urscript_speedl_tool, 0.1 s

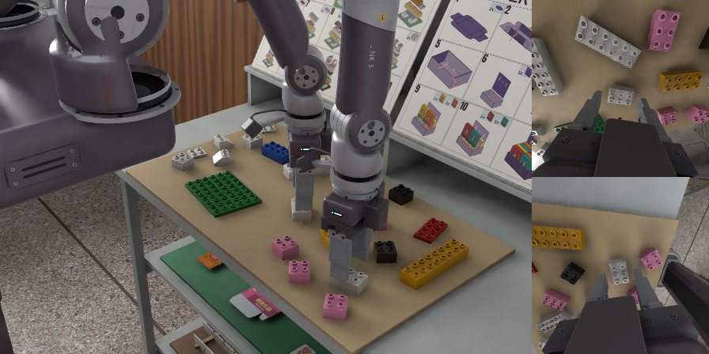R 118 583 768, -1 100 0, -58 -1 -81, 48. L 58 583 966, 0 100 0, 2 0 -100, 65. Base. Camera 639, 0 50 87, 100 1 0

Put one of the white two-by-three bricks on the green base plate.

speedl(in_tool([0.000, 0.000, 0.000, 0.00, 0.00, 0.00]), a=5) # right
rq_move(124) # right
speedl(in_tool([-0.008, 0.002, 0.039, 0.00, -0.02, -0.09]), a=5) # left
rq_move(79) # left
set_base([0.000, 0.000, 0.00])
